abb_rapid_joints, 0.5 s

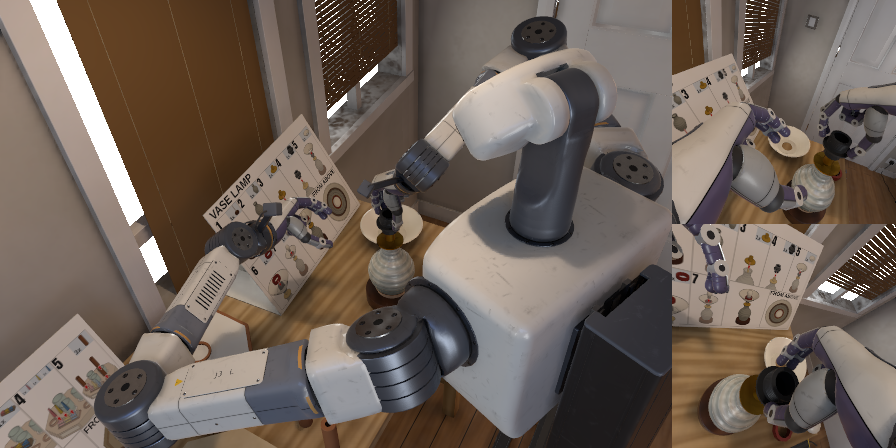R joints 104 33 -110 131 56 -88 116, 451 -96 248, 1 1 -100, 97 -24 1, 48, tips 14 16 124, 23 77 125, 6 80 125, -10 40 63, -22 40 56. L joints 66 53 -77 109 117 -30 11, 486 37 278, -35 -71 -61, -83 53 -15, 62, tips 15 -8 124, 24 -85 126, 6 -85 125, -10 -40 66, -21 -39 60. Torso joints 770. Base. Camera -247 485 1066, 62 -40 -67, -61 -79 -9
T_ROB_R: MoveAbsJ [104.1,32.9,-110.1,131.4,56.0,-87.7,116.4], vmax, fine, tool0;
T_ROB_R: g_MoveTo 47.6;
T_ROB_R: Set_thumb [14.2,16.0,124.2];
T_ROB_R: Set_index [23.2,77.3,125.4];
T_ROB_R: Set_middle [6.4,79.7,124.9];
T_ROB_R: Set_ring [-10.1,40.4,62.9];
T_ROB_R: Set_little [-21.8,40.1,56.3];
T_ROB_L: MoveAbsJ [65.8,53.5,-77.0,109.0,116.8,-30.3,10.8], vmax, fine, tool0;
T_ROB_L: g_MoveTo 62.0;
T_ROB_L: Set_thumb [14.7,-8.1,124.1];
T_ROB_L: Set_index [23.9,-84.8,125.7];
T_ROB_L: Set_middle [6.1,-85.2,125.2];
T_ROB_L: Set_ring [-10.2,-40.3,66.2];
T_ROB_L: Set_little [-21.2,-39.3,59.7];
Set_torso [769.6];
Set_base [0.0,0.0,0.0];

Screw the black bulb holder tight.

T_ROB_R: MoveAbsJ [109.4,49.6,-118.0,128.9,64.5,-42.3,47.5], vmax, fine, tool0;
T_ROB_R: g_MoveTo 46.6;
T_ROB_R: Set_thumb [15.2,16.0,124.2];
T_ROB_R: Set_middle [6.1,77.6,125.0];
T_ROB_R: Set_ring [-10.1,40.2,66.0];
T_ROB_R: Set_little [-21.6,39.9,58.0];
T_ROB_L: MoveAbsJ [53.5,37.0,-71.8,88.5,132.3,-40.0,-4.7], vmax, fine, tool0;
T_ROB_L: g_MoveTo 61.6;
T_ROB_L: Set_thumb [14.7,-8.0,124.1];
T_ROB_L: Set_index [23.2,-84.8,125.7];
T_ROB_L: Set_middle [6.1,-85.0,125.2];
T_ROB_L: Set_ring [-10.3,-40.3,65.7];
T_ROB_L: Set_little [-20.8,-39.3,59.8];
Set_torso [771.7];
